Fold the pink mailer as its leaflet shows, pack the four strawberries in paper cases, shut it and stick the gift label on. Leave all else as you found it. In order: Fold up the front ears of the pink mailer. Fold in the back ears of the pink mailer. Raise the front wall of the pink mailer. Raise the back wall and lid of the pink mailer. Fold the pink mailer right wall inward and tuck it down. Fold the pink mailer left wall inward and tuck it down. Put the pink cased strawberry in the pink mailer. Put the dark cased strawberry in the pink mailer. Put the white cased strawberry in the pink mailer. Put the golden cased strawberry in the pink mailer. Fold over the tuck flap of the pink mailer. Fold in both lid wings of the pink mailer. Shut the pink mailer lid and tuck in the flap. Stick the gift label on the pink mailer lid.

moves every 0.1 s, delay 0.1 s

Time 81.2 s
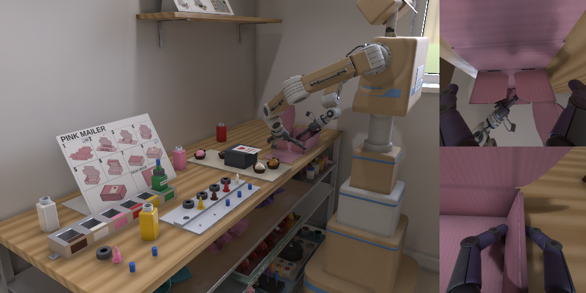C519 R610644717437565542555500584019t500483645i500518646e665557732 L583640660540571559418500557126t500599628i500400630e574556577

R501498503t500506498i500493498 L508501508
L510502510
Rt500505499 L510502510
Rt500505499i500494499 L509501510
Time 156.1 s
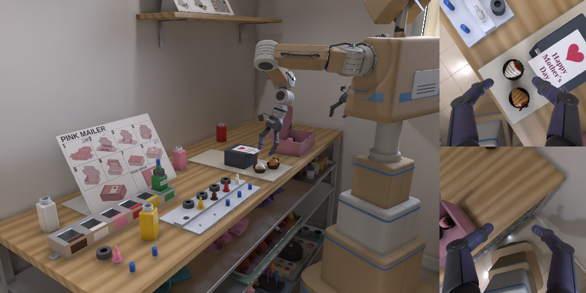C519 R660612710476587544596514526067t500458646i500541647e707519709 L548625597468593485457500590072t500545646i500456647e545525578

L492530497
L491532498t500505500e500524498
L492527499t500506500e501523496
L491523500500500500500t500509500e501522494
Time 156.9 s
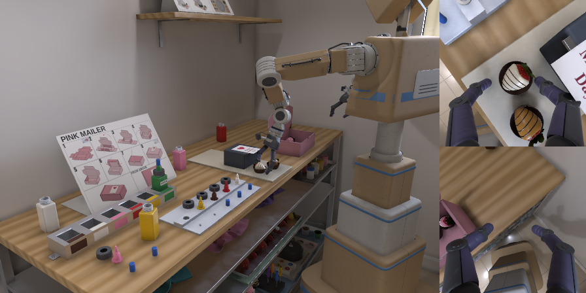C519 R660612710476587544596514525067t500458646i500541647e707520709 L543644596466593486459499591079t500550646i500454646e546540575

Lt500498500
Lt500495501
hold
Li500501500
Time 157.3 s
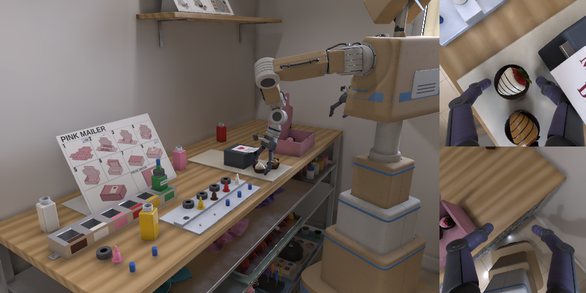C519 R660612710476587544596514526067t500458646i500541647e707519709 L543644595467593485458500591076t500547646i500454646e546540575

L503498500t500499500
hold
hold
hold
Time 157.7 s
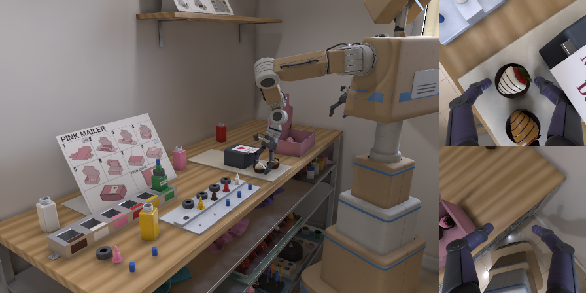C519 R660612710476587544596514526067t500458646i500541647e707519709 L544644595468593485458500591075t500546646i500455646e546540575

Lt500496500i500505500
hold
Lt500496500i500505500
Lt500495500i500505500
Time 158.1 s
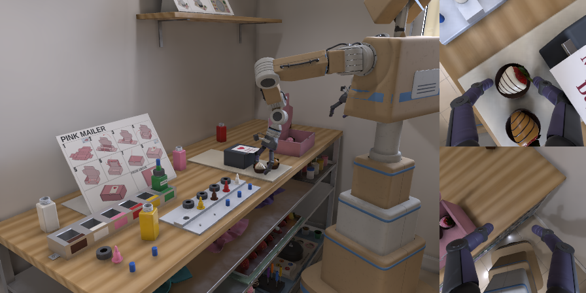C519 R660612710476587544596514526067t500458646i500541647e707519709 L544644595468593485458500591067t500542646i500459646e546540575

Li500505500
Lt500495500i500505500
Lt500495500i500505500
Lt500495500i500505500
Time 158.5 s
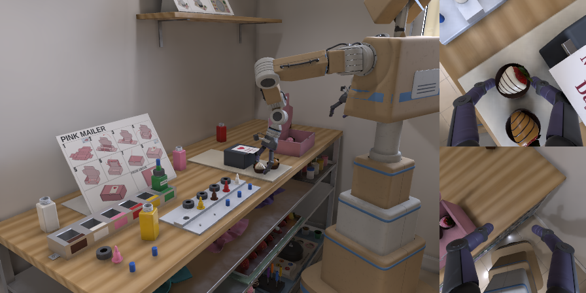C519 R660612710476587544596514526067t500458646i500541647e707519709 L544644595468593485458500591055t500536646i500464646e546540575

Lt500495500i500505500
Lt500495500i500505500
Lt500495500i500505500
Lt500499500i500501500
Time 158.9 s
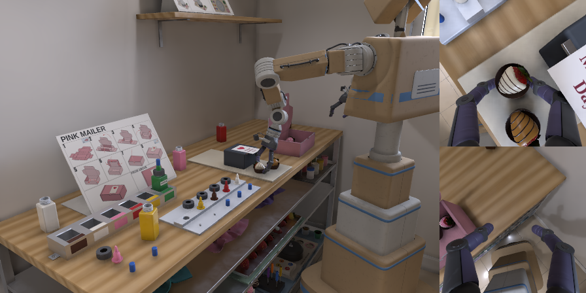C519 R660612710476587544596514526067t500458646i500541647e707519709 L544644595467593485458500591047t500532646i500468647e546540575

Lt500496499i500506499
Li500507499
Lt500495499i500508499
Lt500495499
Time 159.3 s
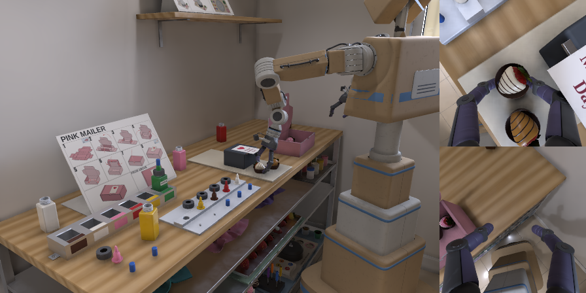C519 R660612710476587544596514526067t500458646i500541647e707519709 L544644595468593485458500591044t500531646i500470647e546540575

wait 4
L501498500
hold
hold
L502486500
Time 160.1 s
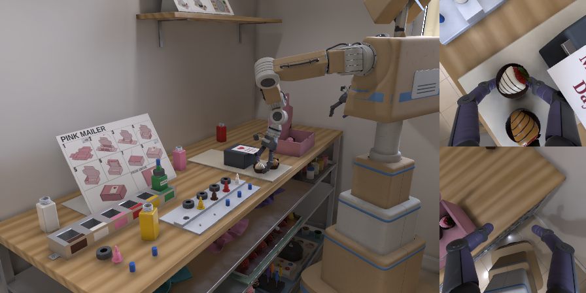C519 R660612710476587544596514526067t500458646i500541647e707519709 L544644595468593485458500591044t500530646i500470647e546540575

L503472501
L506459503
L509452506e498471504
L513450513500502500500e502463517
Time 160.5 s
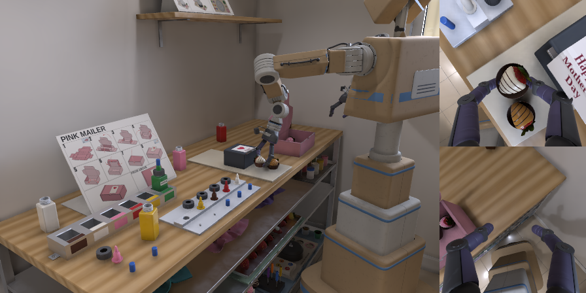C519 R660612710476587544596514526067t500458646i500541647e707519709 L545632596468593485458500591043t500530646i500470647e545532574

L516454523500504499500e506458528
L519463534499505499500e510462538
L521473542499506498500e515469544
L524483548500509498500e520476548
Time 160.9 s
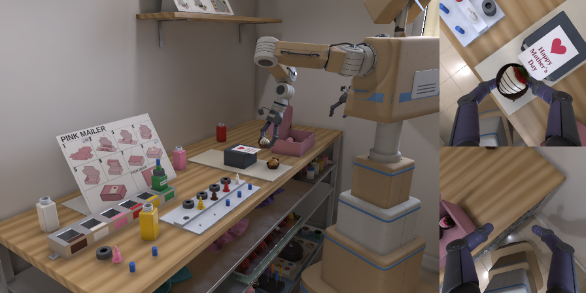C519 R660612710476587544596514525067t500458646i500541647e707519709 L551616608468594488464500593043t500530646i500470647e549516587

L524490549501510497500e521487543
L525495550501511497500e520495539
L526497551501511497500e521499537
L527499548501510497500e523503536
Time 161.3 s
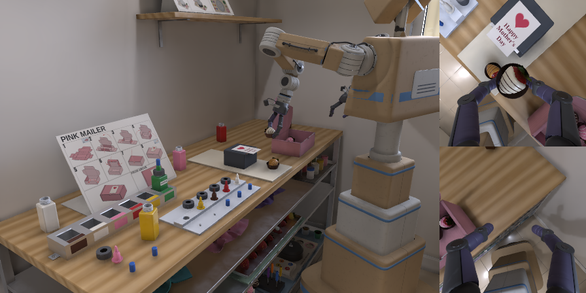C519 R660612710476587544596514526067t500458646i500541647e707519709 L561612629470595492478501597043t500530646i500470647e557513604

L529501546501511497500e524503533
L529502540501514499500e523503529
L527503532501517501500
L527503528502519502500
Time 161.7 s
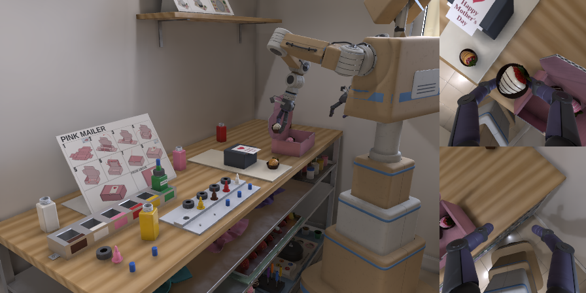C519 R660612710476587544596514526067t500458646i500541647e707519709 L572613647472596498495501600043t500530646i500470647e567514617

L527504526502520502500
L527504525501520501500
L529505526501520501500
L529505526502519501500
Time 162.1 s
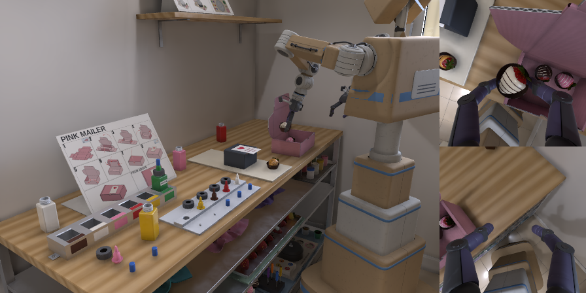C519 R661612710476587544596514526067t500458646i500541647e707519709 L583616659470595507524500597043t500530646i500470647e576516625

L529505525502519502500
L529505524501520502500
L530506525501520502500
L529505525501520501500
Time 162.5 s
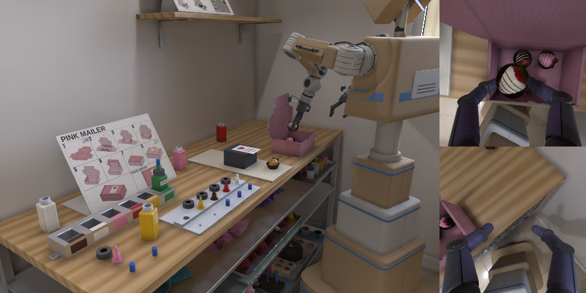C519 R661612710476587544596514525067t500458646i500541647e707519709 L595618670471594517550500587043t500530646i500470647e586519632

L529505525501520501500
L528505525502519501500e516514508
L526505523502518501500e514517507
L517503514501512501500
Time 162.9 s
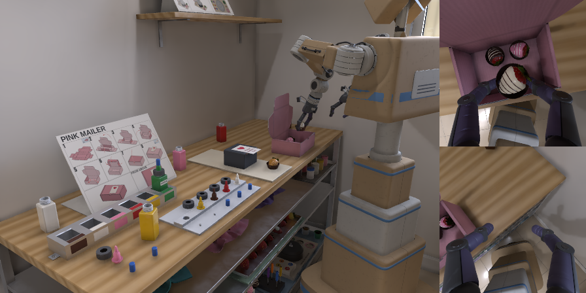C519 R661612710476587544596514525067t500458646i500541647e707519709 L607621682475594525572500570043t500530646i500470647e594524635

L507500504
hold
hold
hold
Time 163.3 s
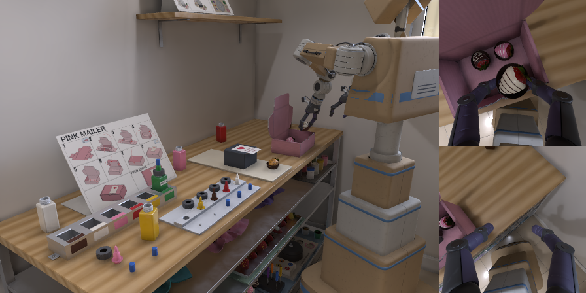C519 R661612710476587544596514526067t500458646i500541647e707519709 L610622684476593527577501564043t500530646i500470647e595524636

hold
L499499498
L498499498
hold
hold
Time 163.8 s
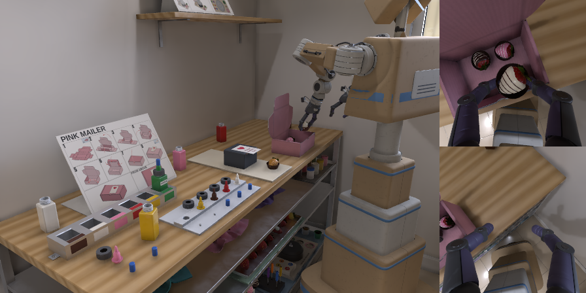C519 R661612710476587544596514526067t500458646i500541647e707519709 L610622684476593527577500564043t500530646i500470647e595524636

hold
L497513501
L495527504e497529499
L494533505
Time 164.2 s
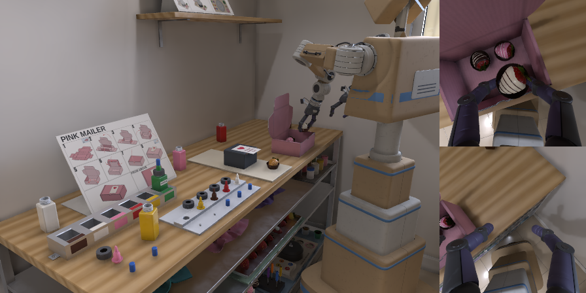C519 R661612710476587544596514526067t500458646i500541647e707519709 L609628685477593527577501564043t500530646i500470647e595530636

L495530504e501532498
L496526503e500528496
L497524501
L498519501
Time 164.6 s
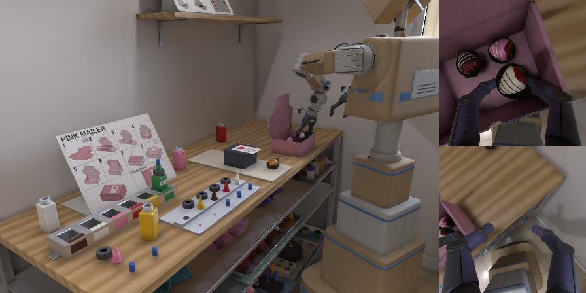C519 R661612710476587544596514526067t500458646i500541647e707519709 L607640687476593527577501564043t500530646i500470647e596541635

L499514500
L500511499e501515497
L500510498e500515496
hold
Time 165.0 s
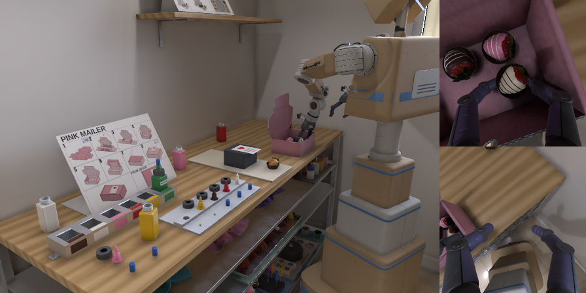C519 R661612710476587544596514526067t500458646i500541647e707519709 L606646687476593527577501564043t500530646i500470647e597547634

L500500499
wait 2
Lt500498500i500503499
Lt500501500i500501500
Lt500502500i500498500
Lt500504500i500496500
Lt500510500i500489500
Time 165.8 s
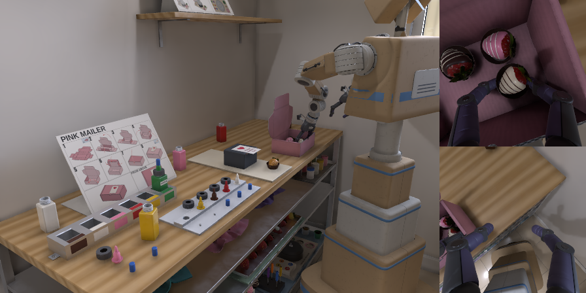C519 R661612710476587544596514525067t500458646i500541647e707519709 L606646688476593528577501564045t500532646i500470646e597548634

Lt500511500i500487500
Lt500511500i500487500
Lt500504500i500490500
Lt500499500
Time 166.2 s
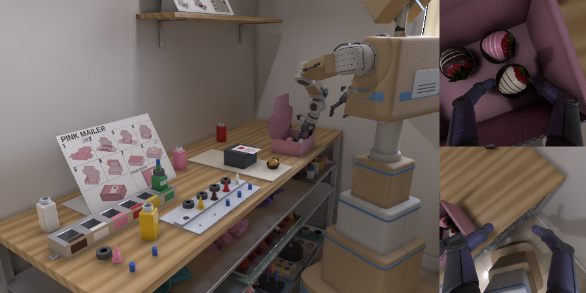C519 R661612710476587544596514525067t500458646i500541647e707519709 L606646687476593527577501564068t500544646i500459646e597548634

Lt500499500i500499500
Lt500492499i500513499
Lt500485498i500525497
Lt500480497i500531494
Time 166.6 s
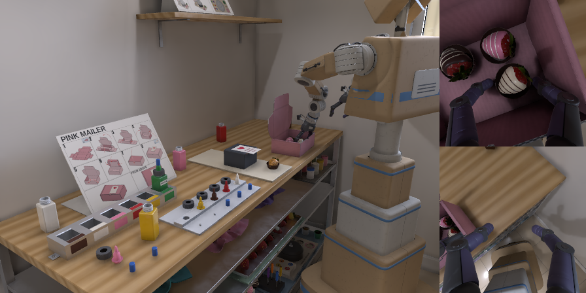C519 R661612710476587544596514526067t500458646i500541647e707519709 L606646687476593527577501564053t500536645i500466645e597548634

Lt500490499i500515498
Lt500510501i500486502
Lt500512501i500482502
L500494499t500513501i500482501
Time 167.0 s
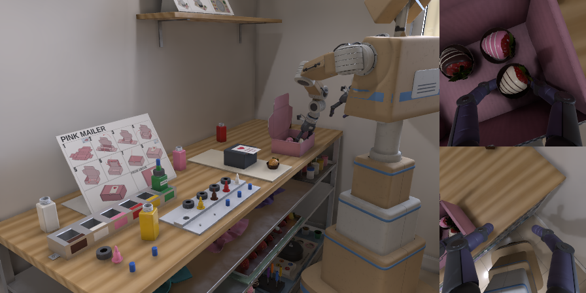C519 R661612710476587544596514526067t500458646i500541647e707519709 L606646688476593527577500564058t500539646i500465646e597547634

L500486498t500504500i500486500
L501474497t500499500i500497500
L503463495t500497500i500504500
L504456490500499500500i500506500
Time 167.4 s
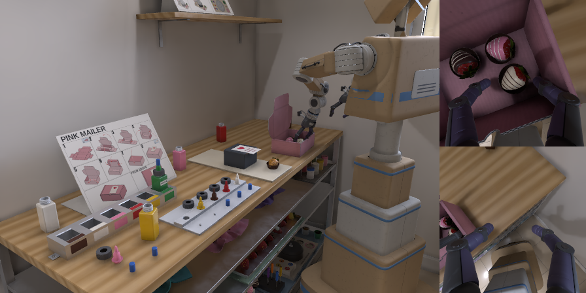C519 R661612710476587544596514526067t500458646i500541647e707519709 L607637687477593528577500564071t500543646i500455647e594541634

L503453484500498500500
L497462478500494500500t500499500e486473497
L489478473499487500500e492477498
L483490468499481500500e493481498
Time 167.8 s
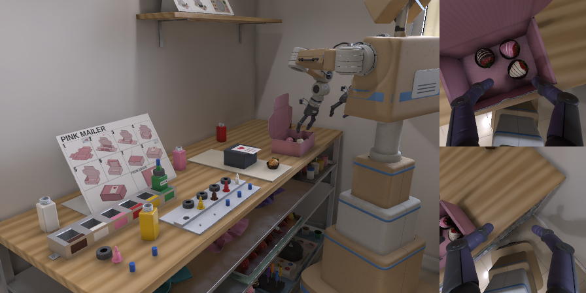C519 R661612710476587544596514526067t500458646i500541647e707519709 L606622679474593526571500571066t500541646i500459647e588530633

L480496466499480500500e494483497
Re501501501 L479498465499480500500e492486495
L479498464499480500500e492486495
L479499463499479500500e488490493
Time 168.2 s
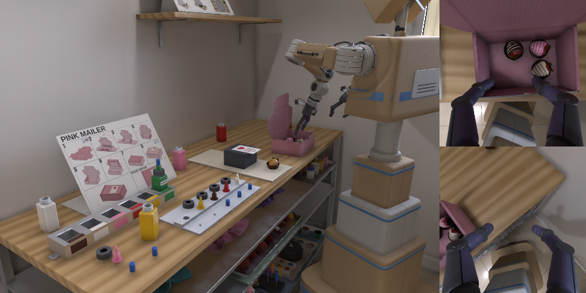C519 R661612710476587544596514526067t500458646i500541647e707520709 L597622665468593517548500588065t500541646i500459647e585523631

L478498464500479500500e486495492
L478498465500480500500e485496491
L478499464499480501500e488492492
L479499464499480500500e488493491
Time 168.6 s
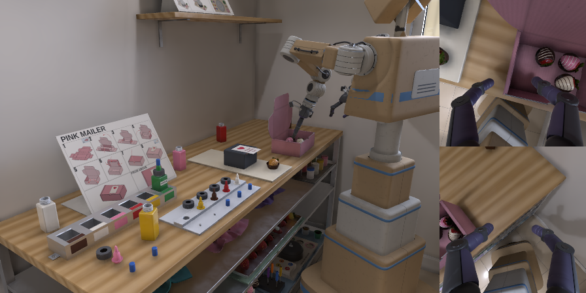C519 R661612710476587544596514526067t500458646i500541647e707519709 L588621650465593508521500598065t500541646i500459647e579520628

L479499465499480500500
L479500465499480500500
L479500465500480500500
L479500465500481500500
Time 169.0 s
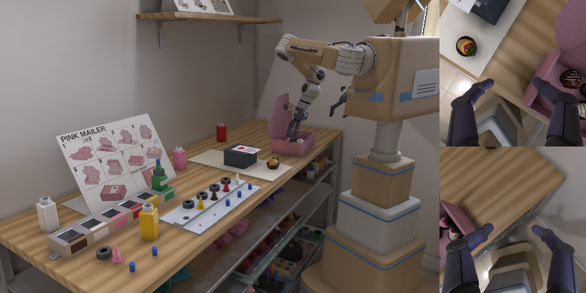C519 R661612710476587544596514526067t500458646i500541647e707519709 L579622635464593497492500600065t500541646i500459647e571519622

L478501464499480500500
L479501465499480500500
L479501464499480501500
L479500465500481501500
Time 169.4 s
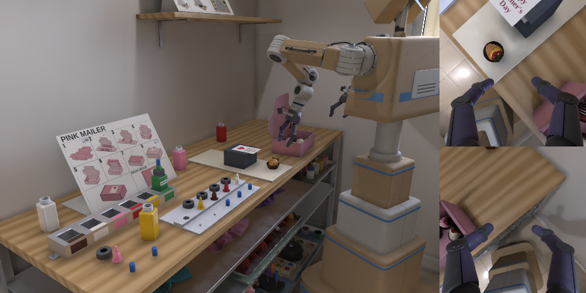C519 R660612710476587544596514526067t500458646i500541647e707519709 L570622620467593487464500593065t500541646i500459647e561520612

L478500465500480500500
L483500472500484500500
L492500486
L499499496
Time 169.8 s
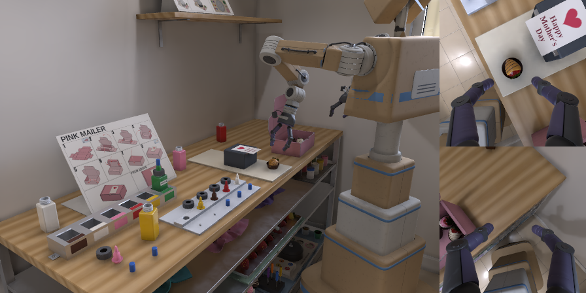C519 R660612710476587544596514526067t500458646i500541647e707519709 L563623609470593481445500584065t500541646i500459647e554521602

L502498500
hold
L499505499t500505500i500495500e501504502
L496518496e500512502
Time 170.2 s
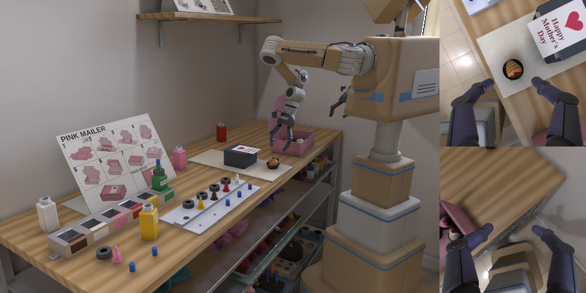C519 R660612710476587544596514526067t500458646i500541647e707519709 L563624609470593480446500584067t500542646i500458647e554521602

L494529495i500496500
L493531495e496528495
L493529496500499500500e495528492
L495523496e498523494
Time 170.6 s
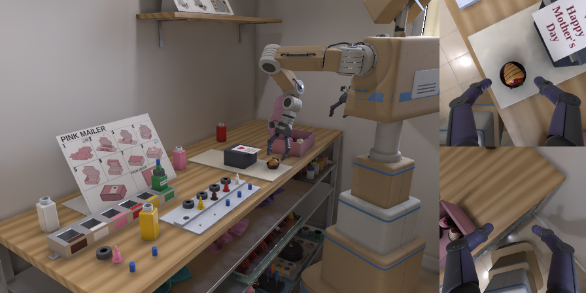C519 R660612710476587544596514526067t500458646i500541647e707519709 L560637608470593479445501584074t500546646i500455647e553532601

L498518497e499519495
L499515498e499518494
L500511499e499514495
Le499506497
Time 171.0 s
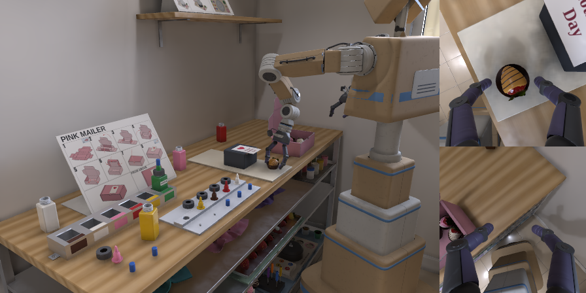C519 R660612710476587544596514526067t500458646i500541647e707519709 L559644607470593479445501583074t500546646i500455647e553539599

L501500500
hold
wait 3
L503498500
hold
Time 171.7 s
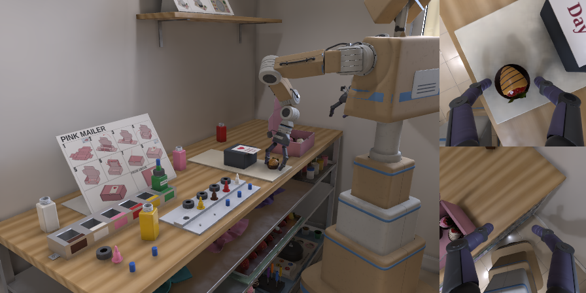C519 R660612710476587544596514526067t500458646i500541647e707519709 L559644607470593480445500583074t500546646i500455647e553539599

hold
hold
Lt500495500i500505500
hold
Lt500495500i500505500
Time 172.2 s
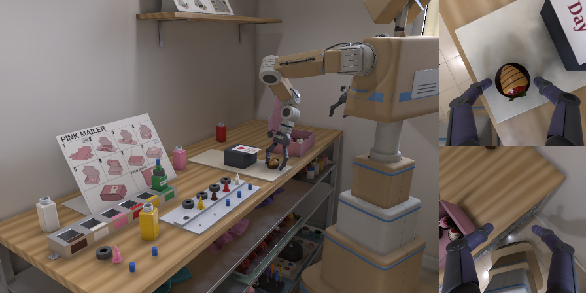C519 R660612710476587544596514526067t500458646i500541647e707519709 L559644607470593480445501583068t500542646i500458647e553540599

Lt500495500i500505500
Lt500495500i500505500
Lt500495500i500505500
Lt500495500i500505500
